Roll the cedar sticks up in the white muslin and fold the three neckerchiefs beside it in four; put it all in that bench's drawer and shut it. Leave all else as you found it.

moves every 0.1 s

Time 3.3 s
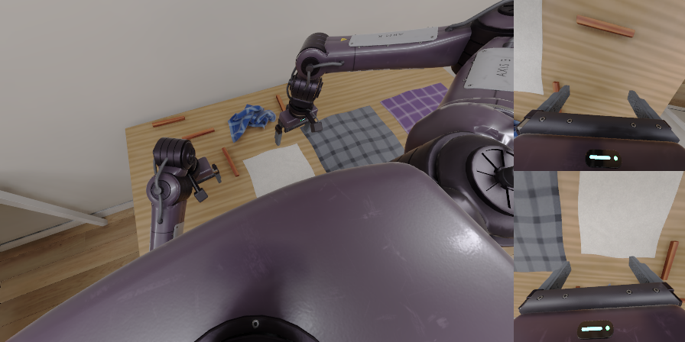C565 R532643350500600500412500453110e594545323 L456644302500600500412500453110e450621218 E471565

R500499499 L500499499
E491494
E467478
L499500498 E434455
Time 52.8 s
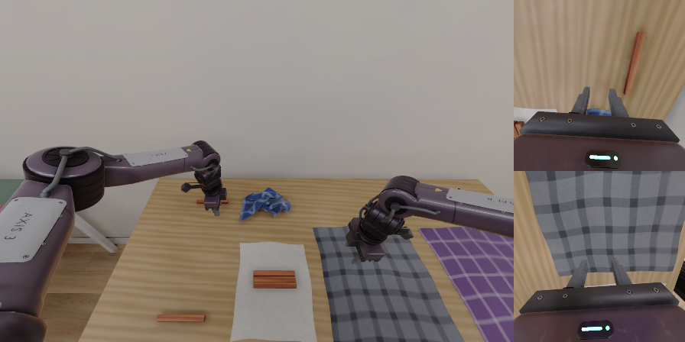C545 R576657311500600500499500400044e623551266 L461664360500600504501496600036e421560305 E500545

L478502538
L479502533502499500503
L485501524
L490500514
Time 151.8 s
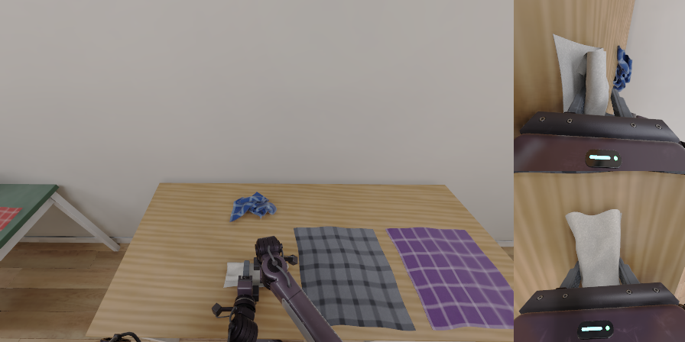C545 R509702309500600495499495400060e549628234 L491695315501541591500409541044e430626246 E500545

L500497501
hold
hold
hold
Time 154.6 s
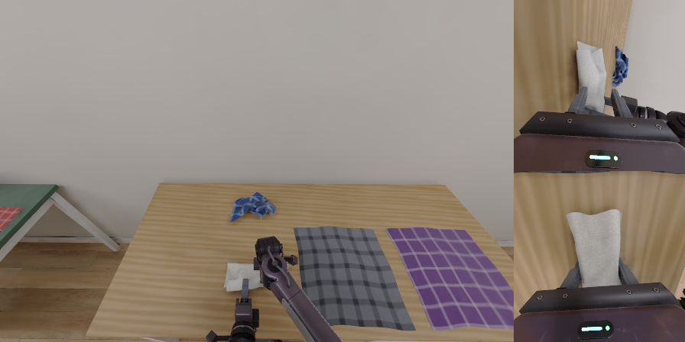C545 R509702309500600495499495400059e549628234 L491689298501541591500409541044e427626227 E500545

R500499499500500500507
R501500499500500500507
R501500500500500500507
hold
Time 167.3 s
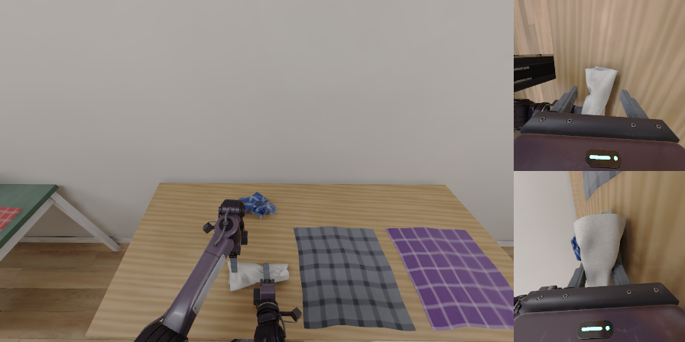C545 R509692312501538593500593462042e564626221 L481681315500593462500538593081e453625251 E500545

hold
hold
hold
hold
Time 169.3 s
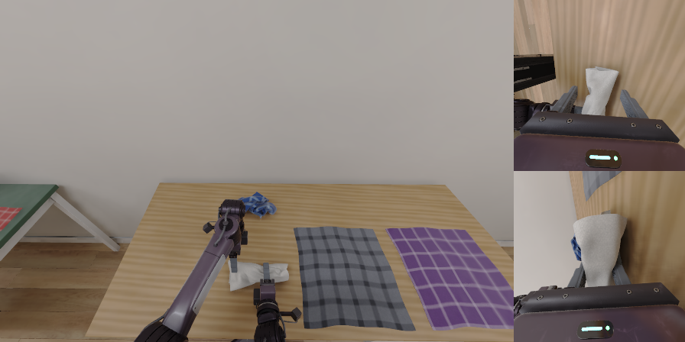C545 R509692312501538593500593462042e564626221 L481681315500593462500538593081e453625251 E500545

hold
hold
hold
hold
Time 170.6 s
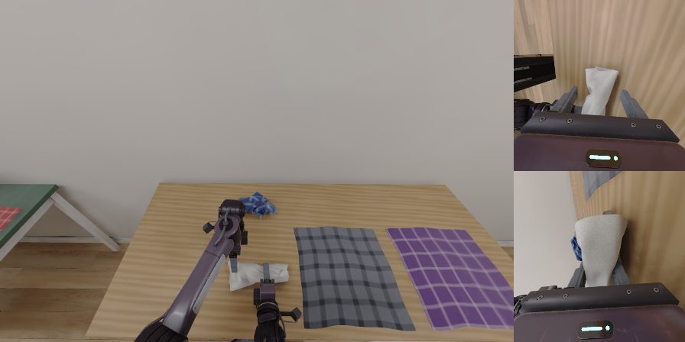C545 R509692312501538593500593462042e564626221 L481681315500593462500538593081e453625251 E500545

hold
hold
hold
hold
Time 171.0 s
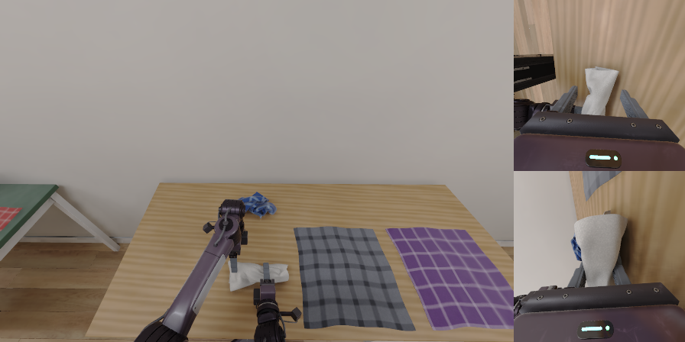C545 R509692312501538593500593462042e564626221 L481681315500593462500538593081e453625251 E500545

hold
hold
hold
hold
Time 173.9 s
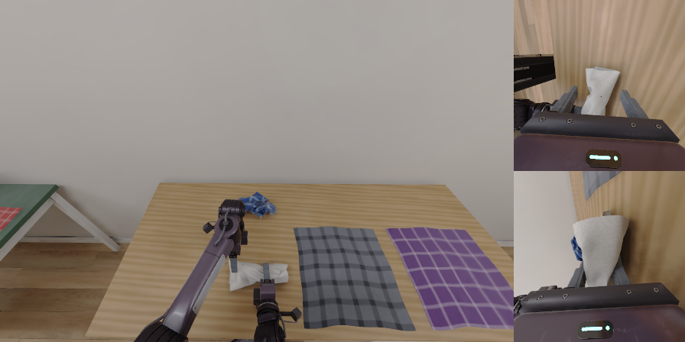C545 R509692312501538593500593462042e564626221 L481681315500593462500538593081e453625251 E500545

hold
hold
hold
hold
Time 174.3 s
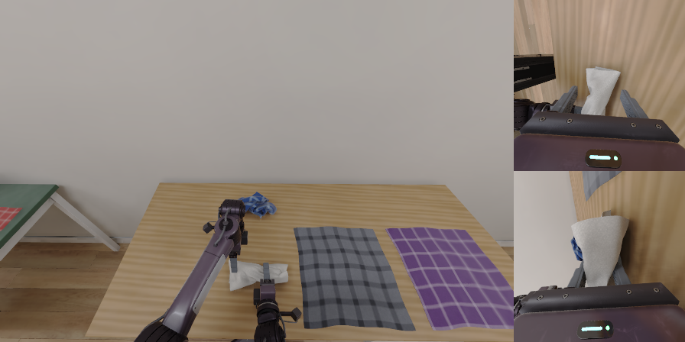C545 R509692312501538593500593462042e564626221 L481681315500593462500538593081e453625251 E500545

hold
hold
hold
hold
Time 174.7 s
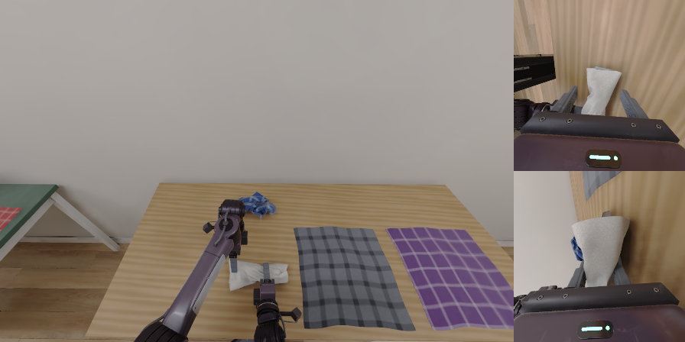C545 R509692312501538593500593462042e564626221 L481681315500593462500538593081e453625251 E500545

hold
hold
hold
L504501497503500500503
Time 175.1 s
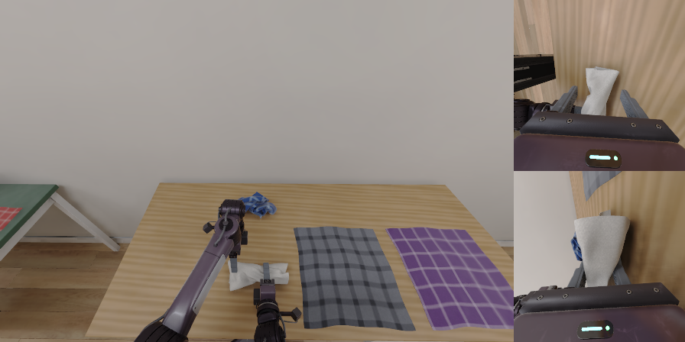C545 R509692312501538593500593462042e564626221 L481681315500593462500538593081e453625251 E500545

L510503495505500500507
L515504493507500500500
L518506493509500500511
L518509492508500500500
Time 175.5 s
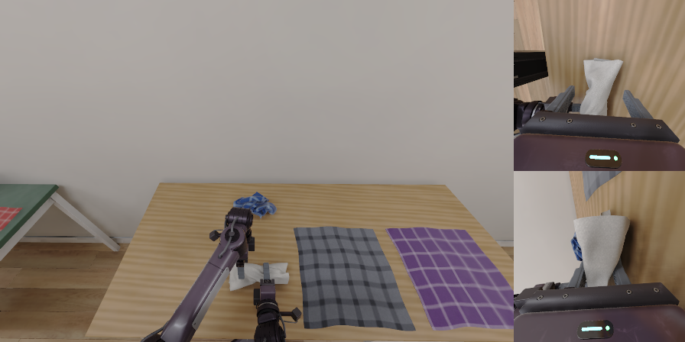C545 R509692312501538593500593462042e564626221 L488684313499596474501526596092e452627246 E500545

L515512493507500499500
L510514494505500499500
L506514494502500500500
L504514495
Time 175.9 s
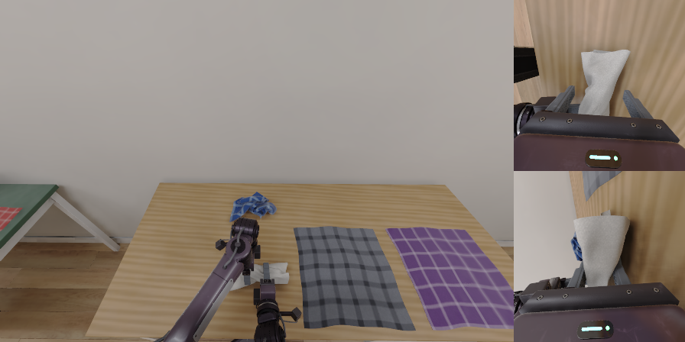C545 R509692312501538593500593462042e564626221 L492690310500598479501521598092e453627242 E500545

L503514496
L502514496
L502514496
L501513496
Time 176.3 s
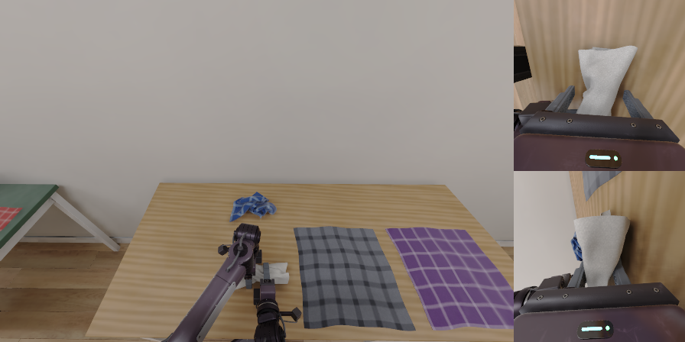C545 R509692312501538593500593462042e564627221 L493696309500598479501521598092e454627241 E500545

L501510496
L501505498
hold
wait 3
L499500499500500500497
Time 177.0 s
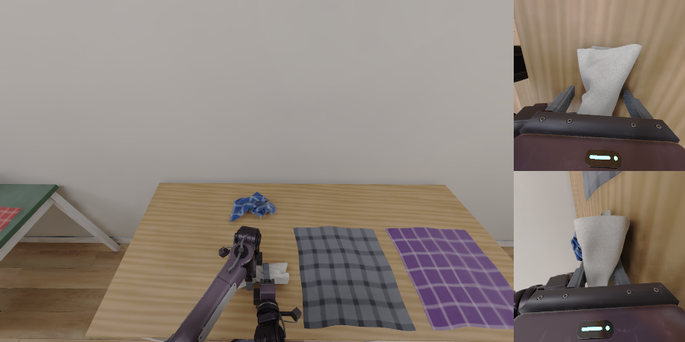C545 R509692312501538593500593462042e564626221 L494699308500598479501521598092e455627241 E500545

hold
hold
L500500499
L500500499500500500497
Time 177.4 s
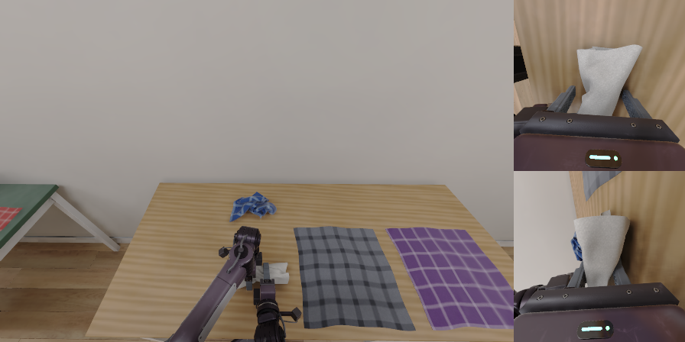C545 R509692312501538593500593462042e564626221 L494699308500598479501521598085e455627241 E500545

hold
L500499500501500500497
hold
L500500499500500500497
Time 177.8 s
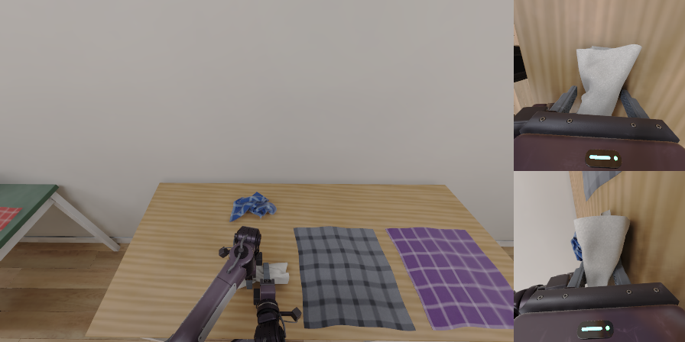C545 R509692312501538593500593462042e564626221 L494699309500598480501520598079e455627241 E500545

hold
hold
L500499499500500500497
hold
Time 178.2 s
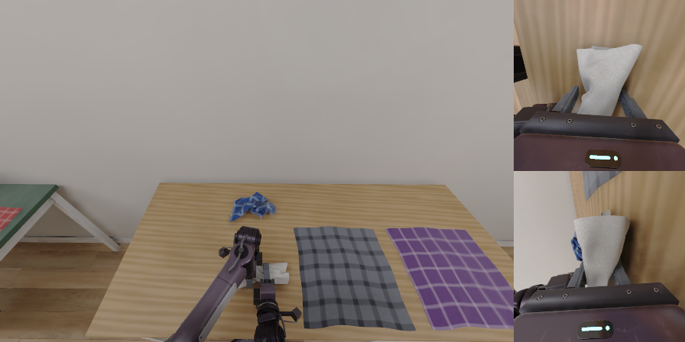C545 R509692312501538593500593462042e564626221 L494699308500598479501521598077e455627241 E500545

L499500500500500500497
hold
L500500499
L500500499500500500497
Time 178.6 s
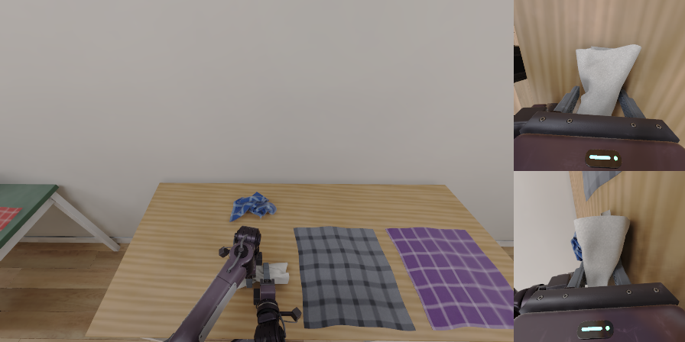C545 R509692312501538593500593462042e564626221 L494700309500598479501521598071e455627241 E500545

hold
L500499499500500500497
hold
L500500499501500500497
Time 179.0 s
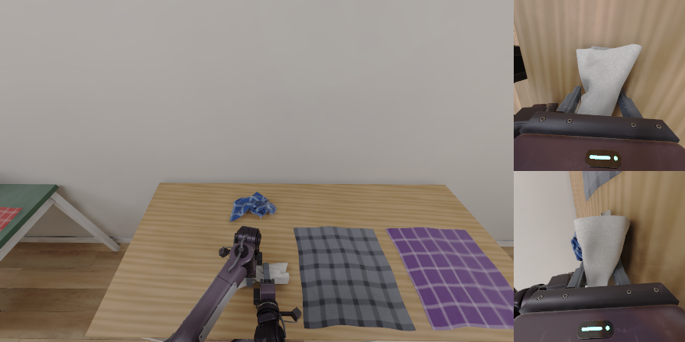C545 R509692312501538593500593462042e564626221 L494700309500598479501521598065e455627241 E500545

hold
L499500499500500500497
hold
L500499500500500500497
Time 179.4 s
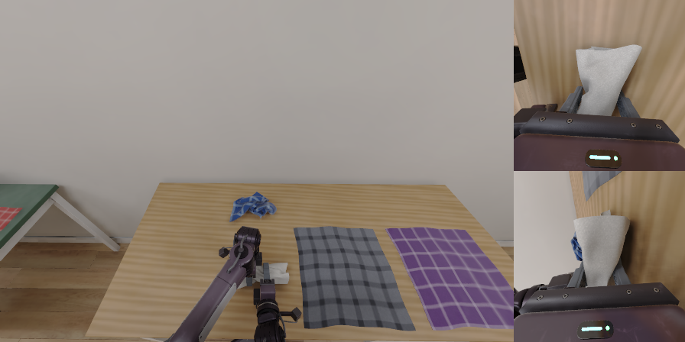C545 R509692312501538593500593462042e564626221 L494700309500598479501521598059e455627241 E500545

hold
hold
L500500499500500500497
hold
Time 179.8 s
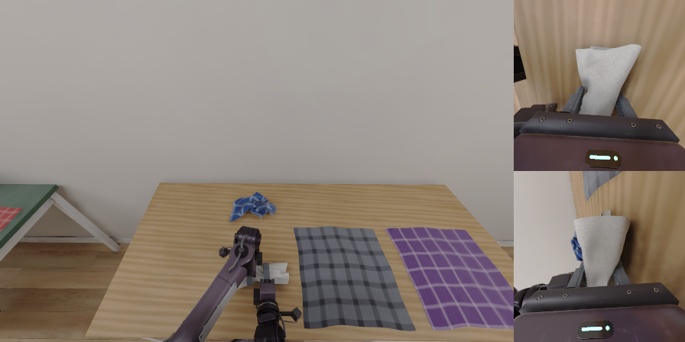C545 R509692312501538593500593462042e564626221 L494700309500598479501521598056e455627241 E500545

L500500499500500500497
hold
L500500499500500500497
hold
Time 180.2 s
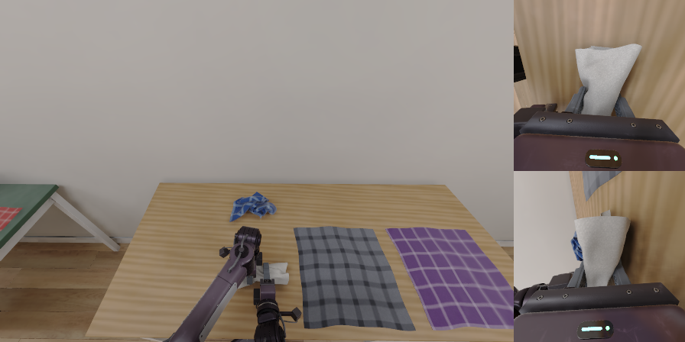C545 R509692312501538593500593462042e564626221 L494700309500598479501521598050e455627242 E500545

hold
hold
L499499499500500500497
hold
L500500499500500500497
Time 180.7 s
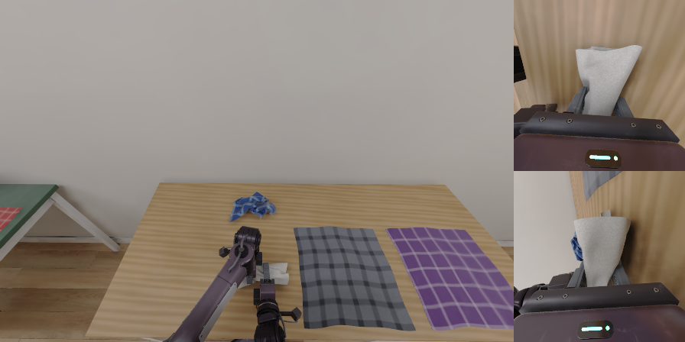C545 R509692312501538593500593462042e564626221 L494700309500598479501521598047e455627242 E500545

hold
L500500500501500500497
hold
hold
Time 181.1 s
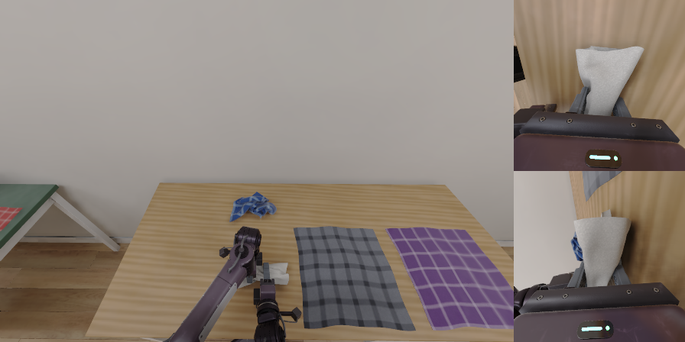C545 R509692312501538593500593462042e564627221 L494700309500598480501520598041e455627241 E500545

L500499499500500500497
hold
L500500499500500500497
hold
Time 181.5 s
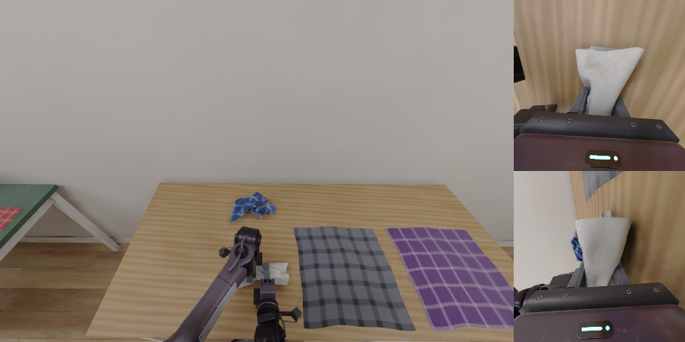C545 R509693312501538593500593462042e564627221 L494700309500598480501520598039e455627241 E500545

L500500499500499500497
hold
L500499500500500500497
hold
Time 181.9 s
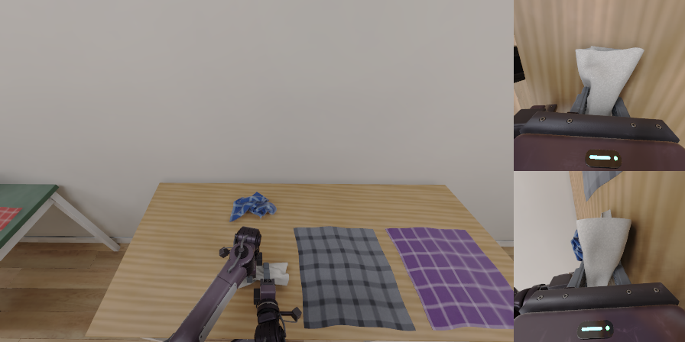C545 R509692313501538593500593462042e564627221 L494700309500598479501521598038e455627241 E500545

hold
hold
hold
L500500499500499500497
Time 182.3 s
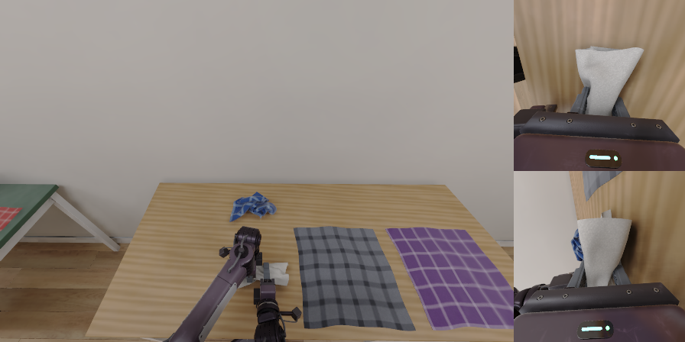C545 R509692313501538593500593462042e564627221 L494700309500598480501520598038e455627241 E500545

hold
hold
hold
hold
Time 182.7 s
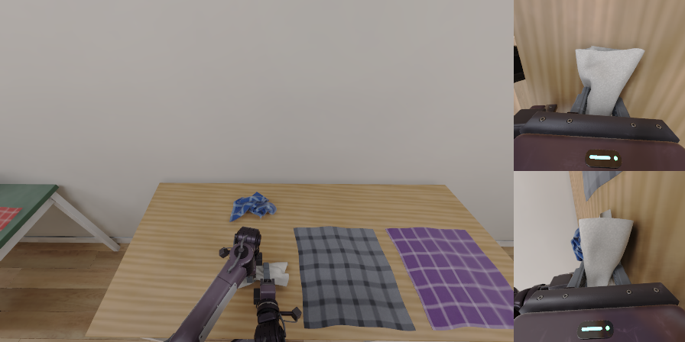C545 R509693313501538593500593462042e564627221 L494700309500598479501521598038e455627241 E500545

hold
hold
R499499498500500500505
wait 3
L500499500500500500497
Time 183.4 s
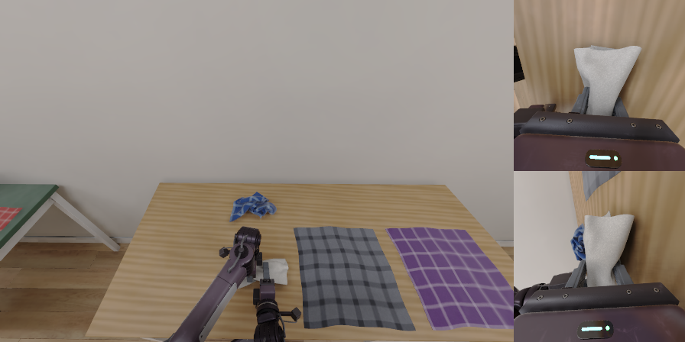C545 R509692312501538593500593462047e564627221 L494700309500598480501520598035e455627241 E500545

L500499499500500500497
hold
hold
L499499499500500500497
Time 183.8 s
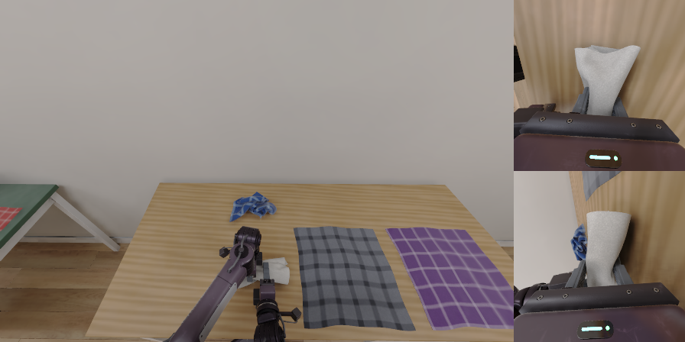C545 R509692312501538593500593462047e564626221 L494700309500598480500520598034e455627241 E500545

hold
L500500498500500500497
L500500498500500500497
hold
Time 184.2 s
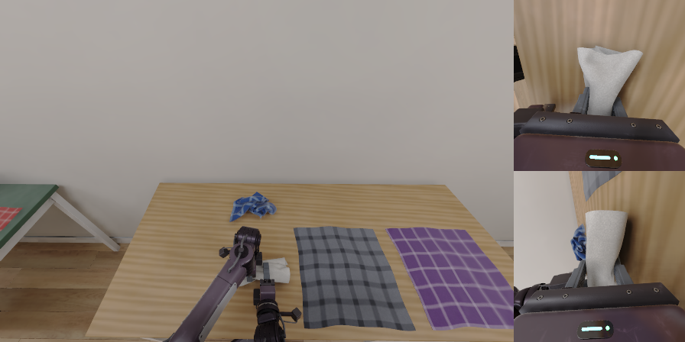C545 R509692312501538593500593462047e564626221 L494700309500598480500520598033e455627241 E500545

hold
hold
hold
hold
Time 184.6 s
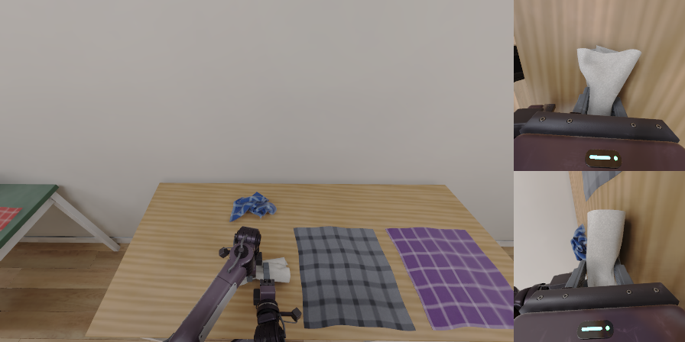C545 R509692312501538593500593462048e564626221 L494700309500598480500520598033e455627241 E500545

hold
hold
hold
hold
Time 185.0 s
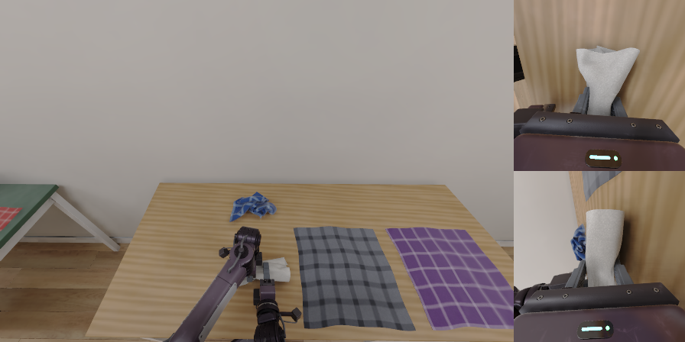C545 R509692312501538593500593462048e564626221 L494700309500598480500520598033e455627241 E500545

hold
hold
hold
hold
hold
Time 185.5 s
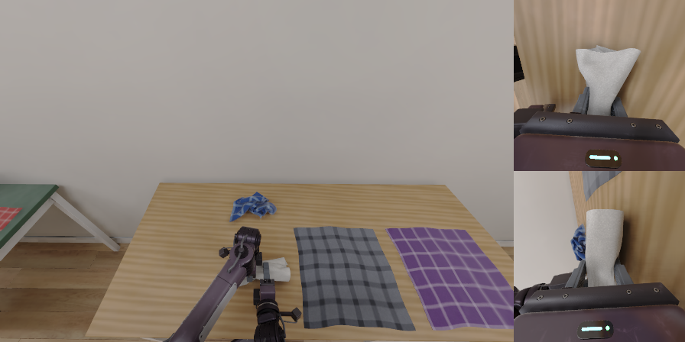C545 R509692312501538593500593462048e564626221 L494700309500598480500520598033e455627241 E500545

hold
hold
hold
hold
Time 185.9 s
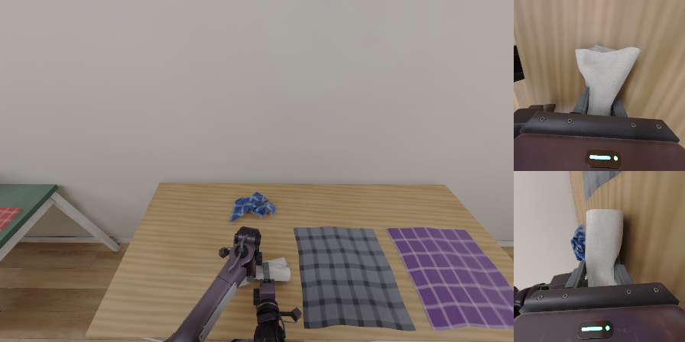C545 R509692312501538593500593462048e564626221 L494700309500598480500520598033e455627241 E500545

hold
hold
R500499500501500500497
R500499500501500500490
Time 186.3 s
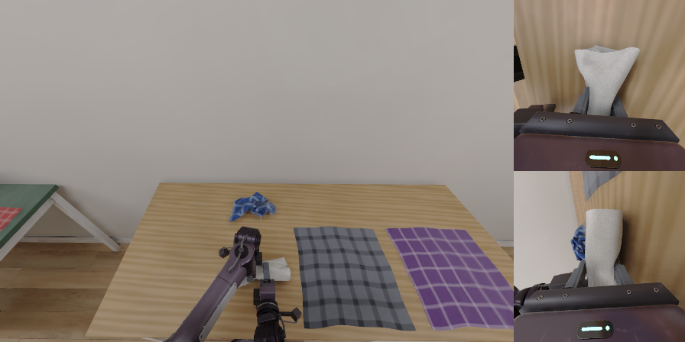C545 R509692312501538593500593462048e564626221 L494700309500598480500520598033e455627241 E500545

R500500500500500501490 L500499499
R500500499500500501490
hold
R499499500500500500507
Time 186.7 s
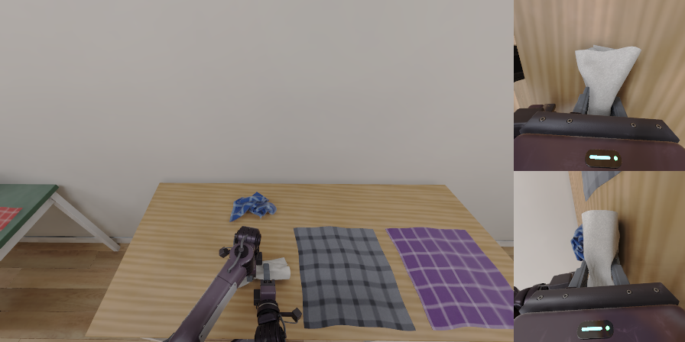C545 R509693312500538593500593462039e564626221 L494700309500598480500520598033e455627242 E500545

L500500498500501499497
hold
hold
L500499499
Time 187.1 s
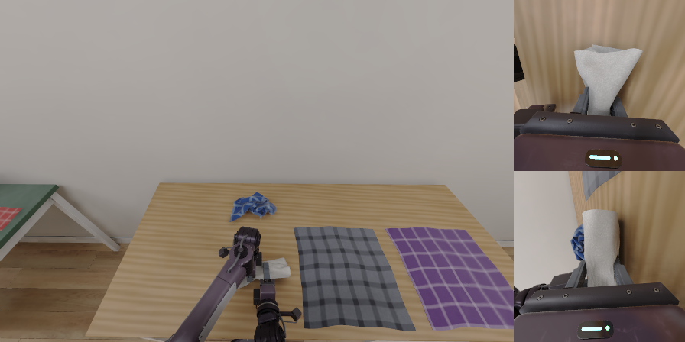C545 R509692312500538593500593462047e564626221 L494700309500598480501520598033e455627241 E500545

R500500500501500500505
hold
hold
R500499499
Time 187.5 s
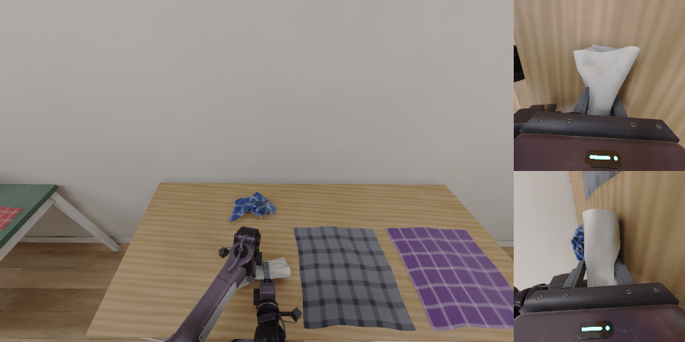C545 R509693312500537593500593463052e564626221 L494700309500598480501520598033e455627241 E500545

R500499499500501500505
R500499500
R500499500500500500500
hold
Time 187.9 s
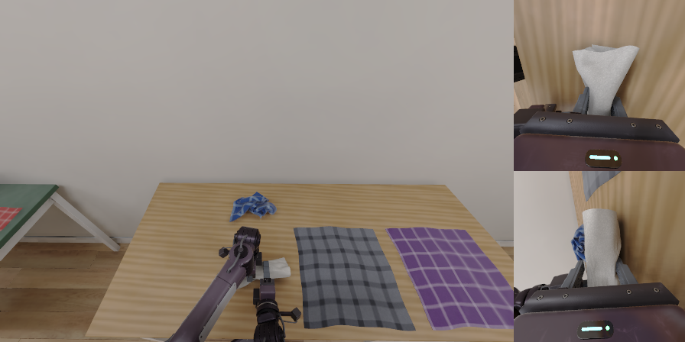C545 R509692312501538593499593462057e564627221 L494700309500598480501520598033e455627241 E500545

R500499499500500500505
hold
R500499500 L500499499500500500497
hold
